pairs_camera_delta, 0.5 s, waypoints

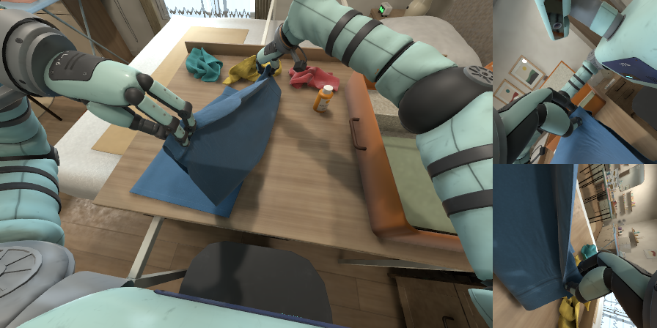R 73 -293 531, 23 10 97, -96 -16 24, 1, tips 15 36 102, 19 50 105, 5 49 105. L -87 -32 205, 45 47 76, -88 11 46, 0, tips 12 -40 101, 18 -50 105, 2 -49 104. Base. Head 9 49. Camera 420, -3 -50 -87

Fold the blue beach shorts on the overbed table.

R: position x=-23 y=+3 z=+20 rotation rx=+2.7 ry=+0.7 rz=-1.0 grip=-1 thumb thumb_x=+3 thumb_y=+31 thumb_z=-20 index index_x=-2 index_y=-25 index_z=-13 middle middle_x=-1 middle_y=-12 middle_z=-6 | L: position x=-59 y=+18 z=+59 rotation rx=+1.3 ry=-0.7 rz=-0.3 thumb thumb_x=+6 thumb_y=-29 thumb_z=-19 index index_x=-2 index_y=+27 index_z=-14 middle middle_x=+2 middle_y=+12 middle_z=-6 | base forward=+0 left=+0 turn_left=+0.0
